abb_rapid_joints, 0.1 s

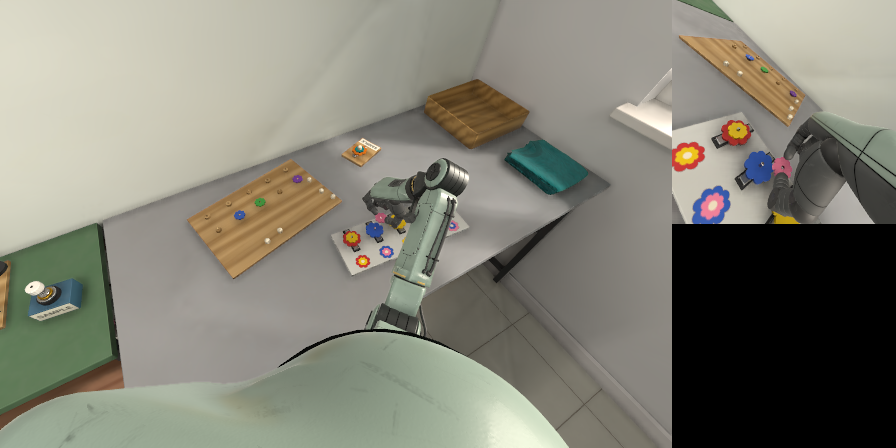R joints 0 26 95 36 -104 -56, 628 123 51, 0 0 -100, 34 94 0, 13, tips 23 33 129, 23 77 131, 8 54 76, -13 51 67. Torso joints 570. Base. Head 24 54. Camera 97 30 740, 54 24 -81, 41 -91 0
MoveAbsJ [0.0,26.2,94.9,35.8,-103.9,-55.9], vmax, fine, tool0;
g_MoveTo 13.4;
Set_thumb [22.9,33.3,128.9];
Set_index [23.4,77.5,130.9];
Set_middle [8.1,54.1,75.7];
Set_ring [-13.4,51.3,67.2];
Set_torso [569.9];
Set_base [0.0,0.0,0.0];
Set_head [24.1,54.1];

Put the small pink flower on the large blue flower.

MoveAbsJ [-0.1,25.9,95.3,35.8,-104.3,-55.8], vmax, fine, tool0;
g_MoveTo 0.0;
Set_thumb [22.5,37.8,126.5];
Set_index [24.5,70.5,128.1];
Set_middle [8.1,53.3,76.3];
Set_ring [-13.4,50.5,67.7];
